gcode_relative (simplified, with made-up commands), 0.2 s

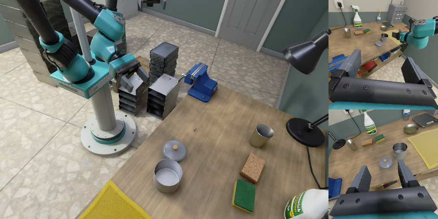R 592 -358 266, 89 -26 -36, -29 -96 -3, 63. L 446 20 400, 61 -76 -22, -77 -63 3, 94. Camera 861 -779 665, -24 64 -73, 90 43 8

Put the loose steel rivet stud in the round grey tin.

T1 G91 G1 X32.0 Y18.5 Z-29.7 A0.4 B1.6 C1.3 S58.0
